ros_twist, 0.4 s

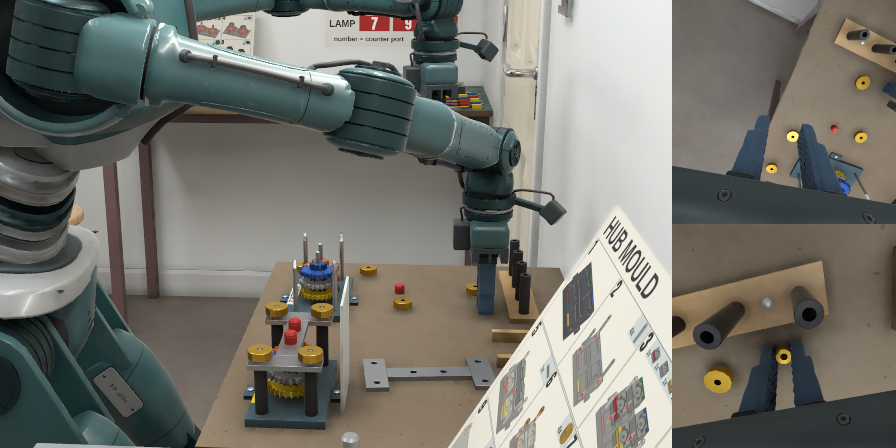R 530 21 13, 0 0 -100, -15 -99 0, 14. L 490 226 191, 1 0 -100, 2 -100 0, 28. Base. Camera 248 -1188 485, 6 96 -28, 100 -7 -1

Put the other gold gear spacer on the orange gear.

right_twist: {linear: {x: -0.003, y: 0.000, z: 0.025}, angular: {x: 0.00, y: 0.00, z: 0.00}}
right_gripper: {position: 0.000}
left_twist: {linear: {x: 0.000, y: 0.000, z: 0.000}, angular: {x: 0.00, y: 0.00, z: 0.00}}
left_gripper: {position: 0.028}
cmd_vel: {linear: {x: 0.000, y: 0.000}, angular: {z: 0.000}}
